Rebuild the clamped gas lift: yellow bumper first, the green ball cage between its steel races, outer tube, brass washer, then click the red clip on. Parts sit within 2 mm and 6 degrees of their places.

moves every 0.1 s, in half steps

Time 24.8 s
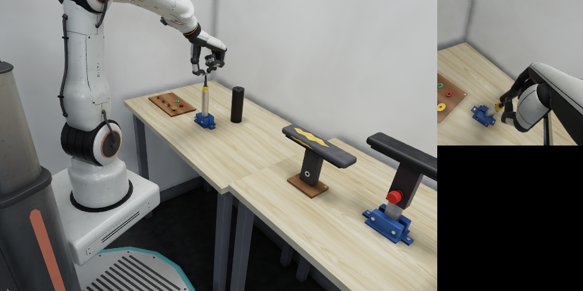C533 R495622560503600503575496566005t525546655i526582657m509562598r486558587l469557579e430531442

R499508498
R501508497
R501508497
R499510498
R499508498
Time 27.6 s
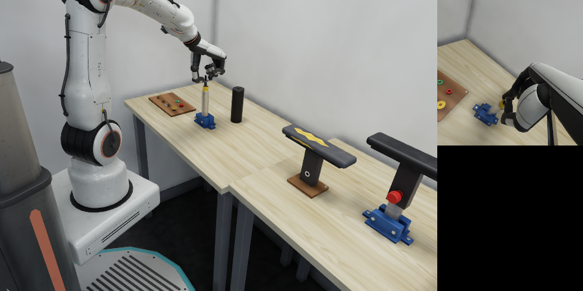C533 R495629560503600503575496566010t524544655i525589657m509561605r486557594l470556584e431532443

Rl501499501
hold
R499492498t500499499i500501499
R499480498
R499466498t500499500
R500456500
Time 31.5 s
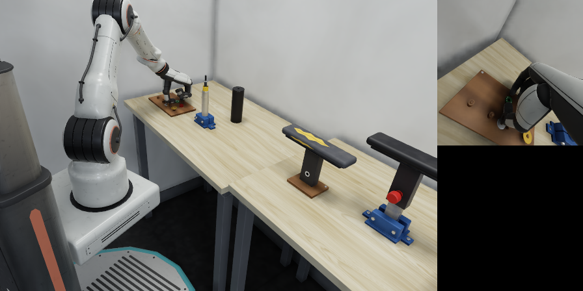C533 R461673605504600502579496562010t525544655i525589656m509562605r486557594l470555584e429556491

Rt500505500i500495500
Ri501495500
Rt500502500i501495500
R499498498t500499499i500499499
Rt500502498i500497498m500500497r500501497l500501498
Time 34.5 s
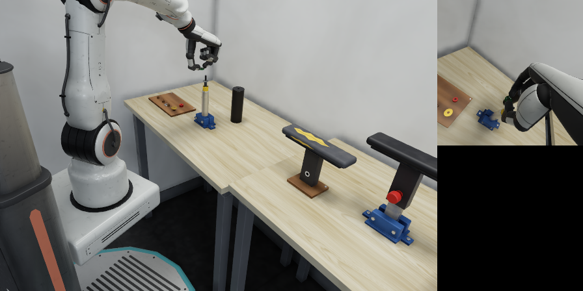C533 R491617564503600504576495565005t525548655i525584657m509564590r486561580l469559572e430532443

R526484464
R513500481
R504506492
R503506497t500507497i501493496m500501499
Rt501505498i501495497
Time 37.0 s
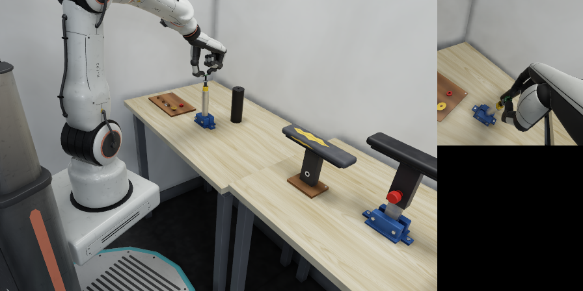C533 R494623559503600503575495566005t525548655i525584657m509565589r486561580l469559572e430531441

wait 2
R499494498
R501490496
R501490496508500506500
R501496496515500512500
R503500495518500515500t501505498i501495498
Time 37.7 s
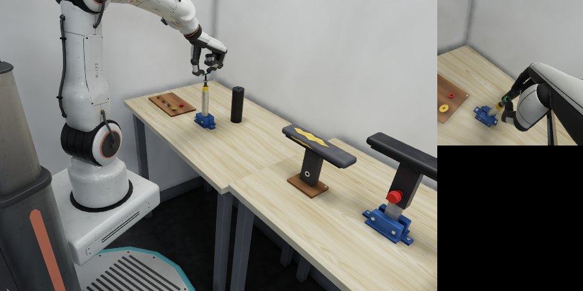C533 R494622559499600508575495565005t525548655i525584657m509565589r486561580l469559572e429531439

R503500495520500516500
R503500495520500516500
R503500495520500515500t500506497i501494497
R503500497520500515500t500507497i501493497
R503500497520500515500t501508496i502492496
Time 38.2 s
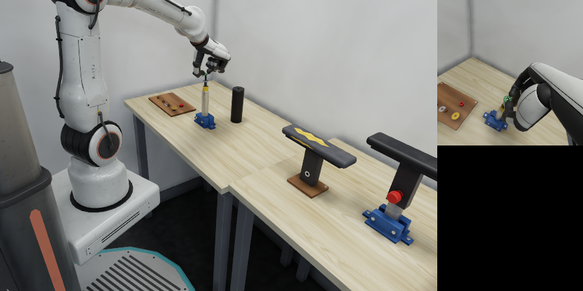C533 R494622559485595526576494565005t524548655i525584657m509565589r486561580l469559572e429531436

R501502496518502517500t501509496
R501500496518502515500t502510496i502490495
R501500497511500509500t501510496
Rt501509496i501491495
Rt501508496i501492496
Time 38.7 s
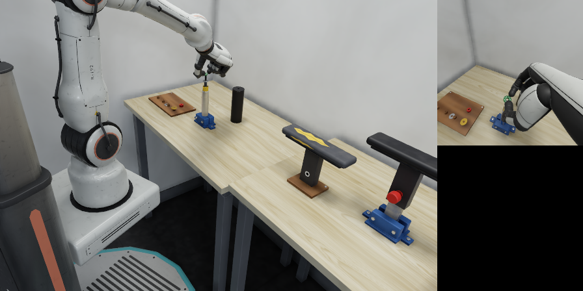C533 R494622560476590537577494564005t525548655i526584657m509565589r486561580l469559572e429531435

R499498498t501505498i501495498
Rt501504498
R503498497
R509496495
R507500496
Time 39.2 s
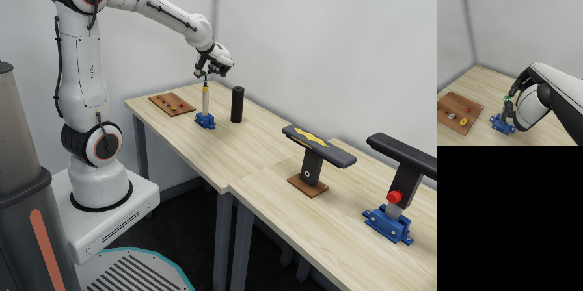C533 R495622559476590537577494564005t525548655i526584657m509565589r486561580l469559572e429531435

R503504497
R499508498
R499510498
R499510498
R500510500t500506498
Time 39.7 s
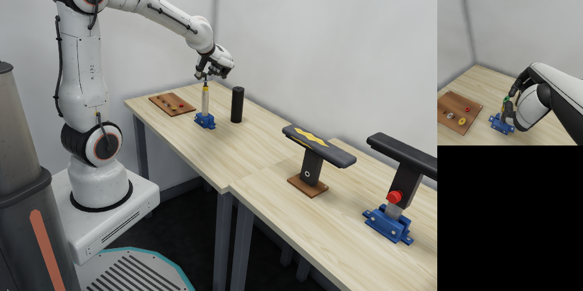C533 R495624559476590537577494564005t525548655i526582656m509565589r486561580l469559572e430531436

R500512500t500507497i500495497
R500498500t501509497
Rt501509496i501494497
Rt500505498i501495499
Rt499503500
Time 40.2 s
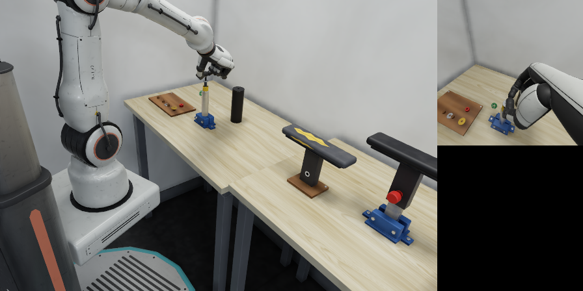C533 R495624559476590537577494564000t526556651i527577653m509564589r486561580l469559572e430531436

Ri500497500
Rt500503500i500497500
Rt501504499i501495499
Rt500504499m500500499r500501498l500501499
Rt500500501i500500501m500501497r499501497l500501498
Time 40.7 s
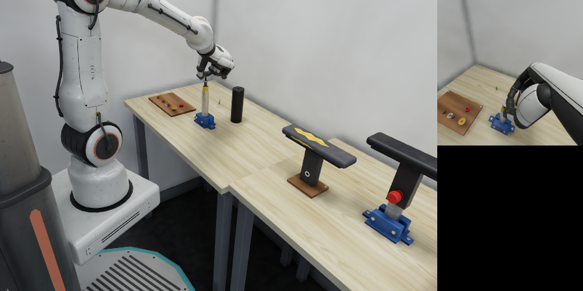C533 R495624559476590537577494564000t525557653i527574655m509564588r486561579l469559572e430531436

Rt499499501m500499502r500500501l501500501
Rm500498505r500498504l501498504
Ri500499500m500498507r500498505l501498505
Rt500504499i500496498m500499505r500498504
Rt501507497i501492496m500500501r500500501l501500501
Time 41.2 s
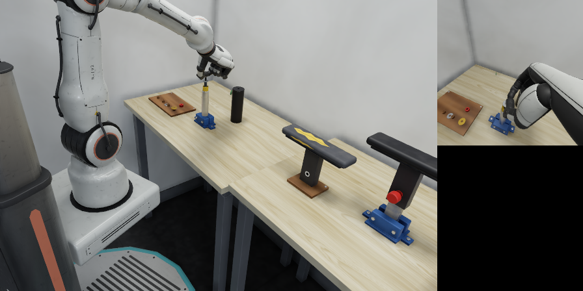C533 R495624559476590537577494564000t525557653i527575656m509562594r486559584l469558576e430531436

R499500498t501508497m500501498r500501498l501501498
Rt501503499i501497498m500500496r500501496l500501497
Rt500501500i500498499m500501498
Rm500500502r500500501l501499501
Rt500502500i500497499m500500504r500499503l501499503
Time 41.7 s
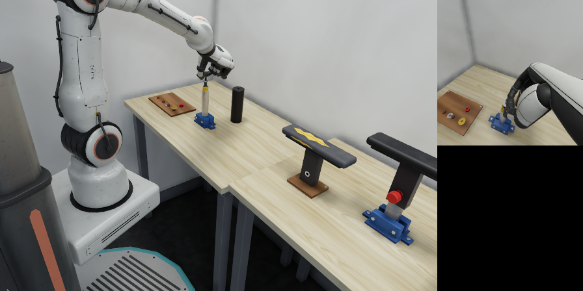C533 R495624559476590537577494564000t525558653i527575656m509563591r486560581l469559574e430531436

Rt501503499i501496498
Ri501495498
Rt501504498
Rt501505498i501494497m500500499r500501499l501500499
Rt500503499i500496498
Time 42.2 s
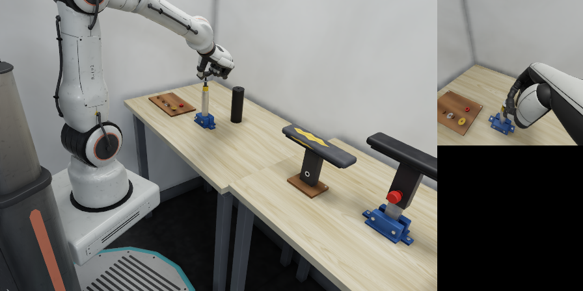C533 R495624559476590537577494564000t525558653i527574656m509563594r486559584l469558576e430531436

Rt500502500i500498499m500500501r500500501l501500501
Rm500500503r500499502l500499502
R497496499t500501500i500499499r499499502l501499502
R497488499t500494501i499505500m500500503r499499503l500499502
R498478501t500488501i499512500m500500503r500501505l500499502
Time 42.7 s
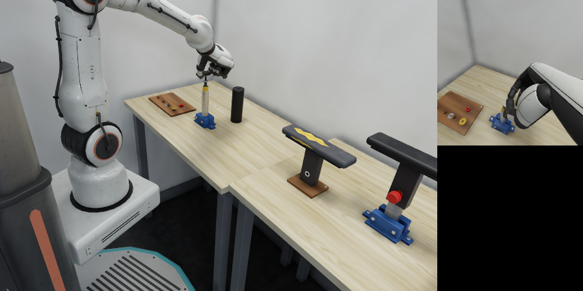C533 R495623559476590537577494564000t525554654i526578656m509563597r486558587l469556578e429531435

R498472501499500498500t500487501i498514500m500500503r500500505l500499502
R490468501496500495500m499500503l500500502
R479460505491500492500m499500503r500500503l501500502
R469456508486500490500m500500503r500499502l501500502
R466458511483500487500m500500503r500499502l501500502
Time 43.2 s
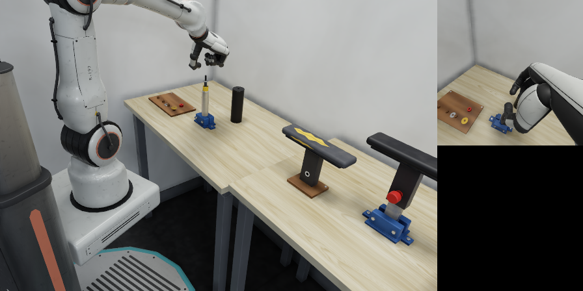C533 R490613560482594530577494564012t524543655i525591656m509562602r486558592l470556582e427530432

R464460512480500484500m500500503l500500503
R460462513477500480500m500500503r500499501
R451458516474498479500i500499500l501500502
R447456518474498479500m500500501l501500501
R454466515478500484500
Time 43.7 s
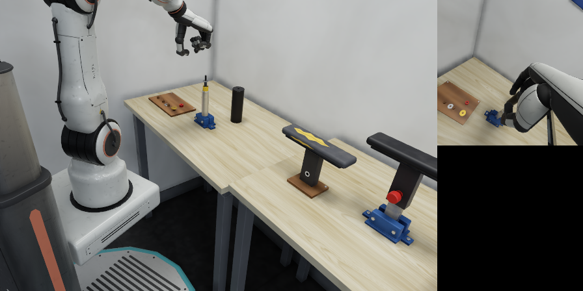C533 R479603563500600509576494565012t524543655i525590656m509562605r486557594l470556585e426531434

R466480511484500491500
R479496507490498495500
R490502501
hold
R501500497500500500500
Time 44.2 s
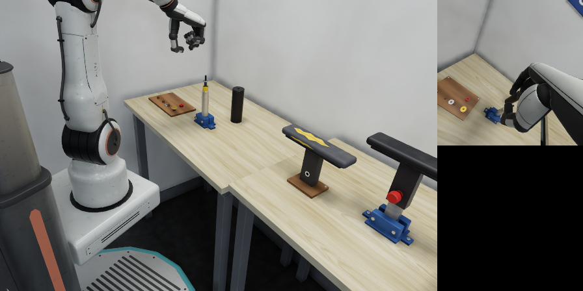C533 R475602565503600503575496566012t524543655i525590656m509562605r486557594l470556585e427531437

R501500497
hold
B499501499
B495505497
B488511493
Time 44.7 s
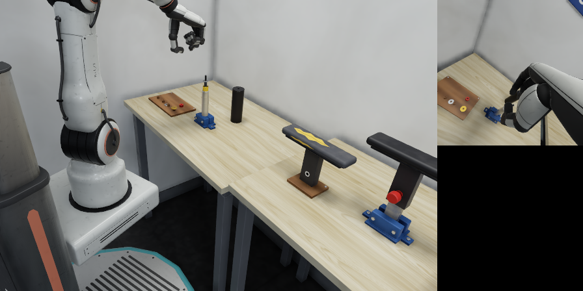C533 R474602564503600503576496565012t524543655i525590656m509562605r486557594l470556585e426531437

B480517489
B474523485
B468529481
B463534477
B459539475
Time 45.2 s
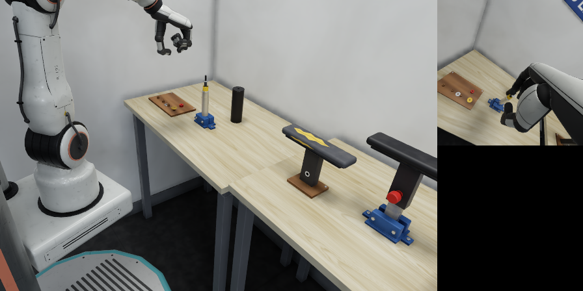C533 R463602554503600503580496560012t524543655i525590656m509562605r486557594l470556585e407531432

B456542473
B452545470
B450547469
B450547469
B450547469
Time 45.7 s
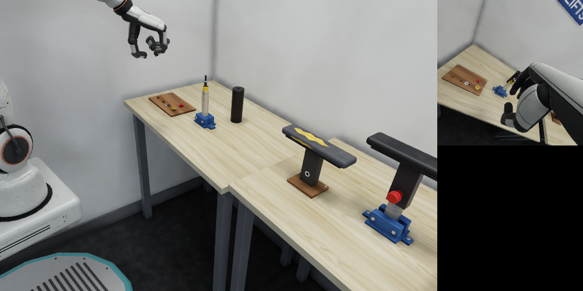C533 R442602541504600502586496550012t524543655i525590656m509562605r486557594l470556585e374531426

B451546470
B453544472
B455542472
B459538475
B464533478
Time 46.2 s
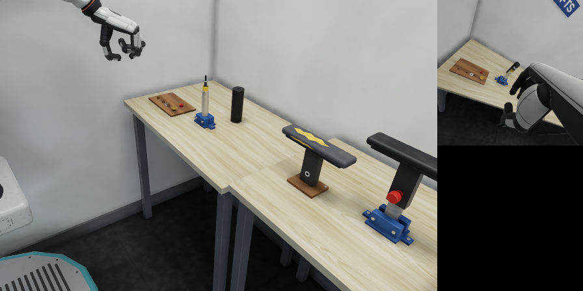C533 R422602531504600502591495541012t524543655i525590656m509562605r486557594l470556585e342531423

B470527482
B476522486
B482516489
B489510493
hold
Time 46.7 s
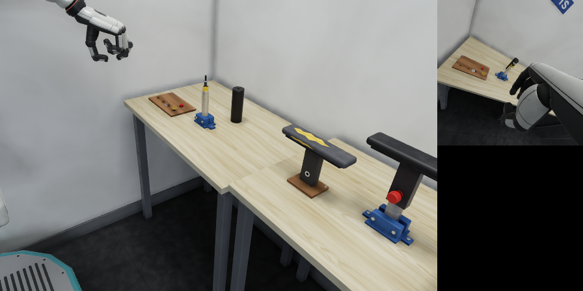C533 R414602528504600502593495537012t524543655i525590656m509562605r486557594l470556585e327531423

hold
hold
R499500498
R499506498e500508500
R499514498e500516500
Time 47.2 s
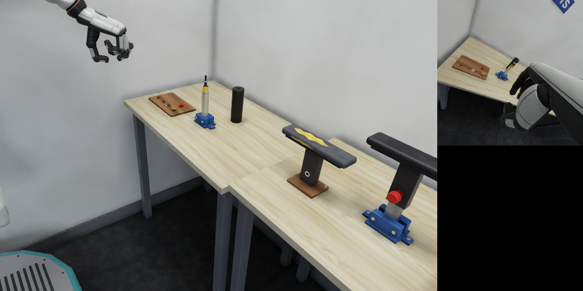C533 R414603528504600502593496537012t524543655i525590656m509562605r486557594l470556585e327531424

R499520498e500522500
R499524498e499528498
R499532498e499536498
R499540498e500542500
R499546498e500542500
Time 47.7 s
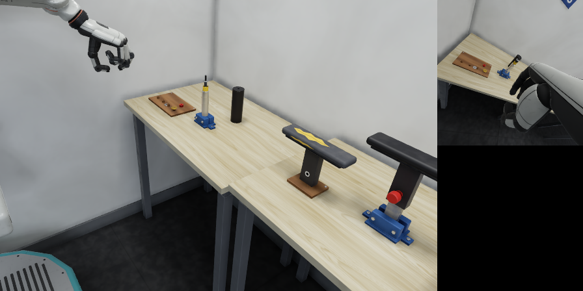C533 R414612528504600502593496537012t524543655i525590656m509562605r486557594l470556585e327540424

R501552497e500542500
R501550497e500542500
R499542498e500542500
R499536498e499542498
R499536498e499542498
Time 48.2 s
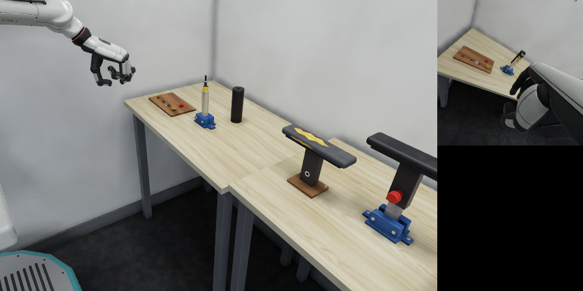C533 R414625528504600502593496537012t524543655i525590656m509562605r486557594l470556585e327551424

R499538498e499540498
R499542498e500540500
R499540498e500540500
R499536498e500540500
R499538498e500542500
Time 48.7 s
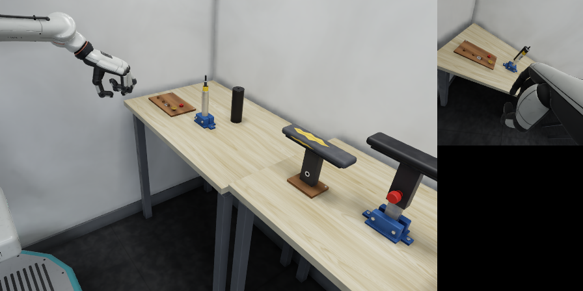C533 R414636528504600502593496537012t524543655i525590656m509562605r486557594l470556585e327562424

R501538497e500542500
R501538497e500542500
R499542498e500542500
R499542498e500542500
R499538498e500542500
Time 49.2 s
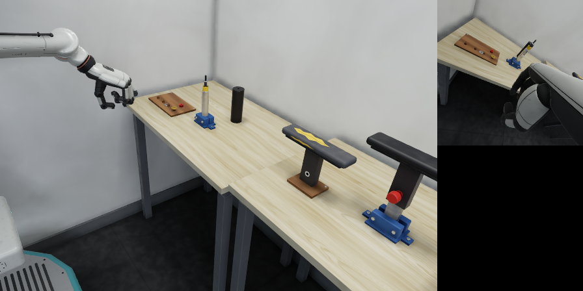C533 R414648528504600502593496537012t524543655i525590656m509562605r486557594l470556585e327573424

R499540498e500542500
R499540498e500540500
R499538498e500540500
R499540498e500540500
R499538498e500540500
